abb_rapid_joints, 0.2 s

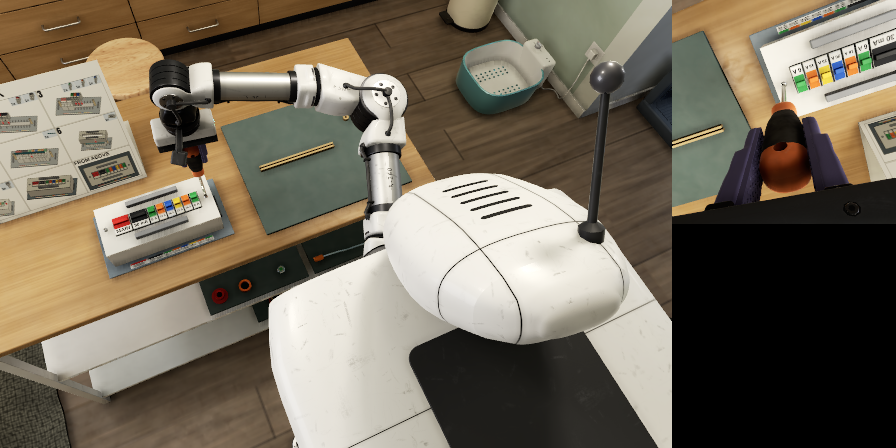R joints 27 102 -79 101 -77 97 -98, 690 209 242, 3 0 -100, 10 100 1, 31. Torso joints 644. Base. Camera 74 230 1118, 38 -24 -89, -40 -91 8
MoveAbsJ [27.2,102.1,-79.3,101.5,-77.3,97.2,-98.2], vmax, fine, tool0;
g_MoveTo 31.0;
Set_torso [644.5];
Set_base [0.0,0.0,0.0];

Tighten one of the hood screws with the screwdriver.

MoveAbsJ [26.5,104.7,-81.7,100.5,-75.5,95.4,-67.7], vmax, fine, tool0;
g_MoveTo 21.3;
